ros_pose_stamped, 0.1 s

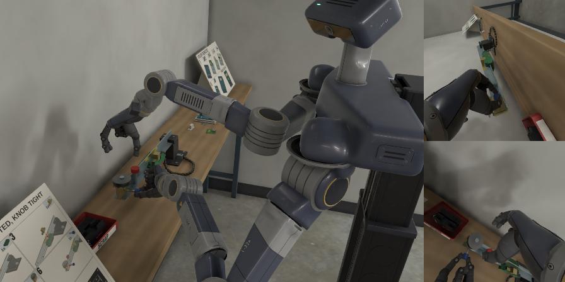R 603 14 223, 0 -1 -100, 100 2 0, 70, tips 15 4 124, 24 89 125, 7 89 125, -10 40 66, -21 40 59. L 546 23 100, 87 1 -49, -1 100 0, 5, tips 16 -32 124, 16 -59 125, 6 -45 63, -10 -43 56, -22 -42 51. Base. Camera 133 860 721, 21 -87 -44, -96 -26 5
right_pose: {position: {x: 0.6029, y: 0.0144, z: 0.2229}, orientation: {x: 0.700, y: 0.714, z: -0.001, w: 0.003}}
right_gripper: {position: 0.0700}
right_thumb: {thumb_x: 0.0154, thumb_y: 0.0041, thumb_z: 0.1241}
right_index: {index_x: 0.0236, index_y: 0.0893, index_z: 0.1253}
right_middle: {middle_x: 0.0066, middle_y: 0.0890, middle_z: 0.1253}
right_ring: {ring_x: -0.0096, ring_y: 0.0400, ring_z: 0.0656}
right_little: {little_x: -0.0214, little_y: 0.0396, little_z: 0.0592}
left_pose: {position: {x: 0.5456, y: 0.0230, z: 0.0995}, orientation: {x: -0.004, y: 0.863, z: 0.002, w: 0.505}}
left_gripper: {position: 0.0054}
left_thumb: {thumb_x: 0.0158, thumb_y: -0.0317, thumb_z: 0.1243}
left_index: {index_x: 0.0162, index_y: -0.0594, index_z: 0.1255}
left_middle: {middle_x: 0.0065, middle_y: -0.0450, middle_z: 0.0628}
left_ring: {ring_x: -0.0099, ring_y: -0.0431, ring_z: 0.0557}
left_little: {little_x: -0.0218, little_y: -0.0417, little_z: 0.0509}
base: {forward: 0.0000, left: 0.0000, turn_left: 0.000}

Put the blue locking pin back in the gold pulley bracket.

right_gripper: {position: 0.0704}
right_thumb: {thumb_x: 0.0155, thumb_y: 0.0042, thumb_z: 0.1242}
right_index: {index_x: 0.0236, index_y: 0.0895, index_z: 0.1253}
right_ring: {ring_x: -0.0097, ring_y: 0.0399, ring_z: 0.0656}
right_little: {little_x: -0.0212, little_y: 0.0395, little_z: 0.0586}
left_pose: {position: {x: 0.5481, y: 0.0227, z: 0.0992}, orientation: {x: -0.004, y: 0.863, z: 0.002, w: 0.506}}
left_gripper: {position: 0.0000}
left_thumb: {thumb_x: 0.0171, thumb_y: -0.0429, thumb_z: 0.1212}
left_index: {index_x: 0.0178, index_y: -0.0478, index_z: 0.1217}
left_middle: {middle_x: 0.0064, middle_y: -0.0443, middle_z: 0.0634}
left_ring: {ring_x: -0.0099, ring_y: -0.0427, ring_z: 0.0559}
left_little: {little_x: -0.0214, little_y: -0.0417, little_z: 0.0509}
base: {forward: -0.0001, left: 0.0000, turn_left: 0.000}
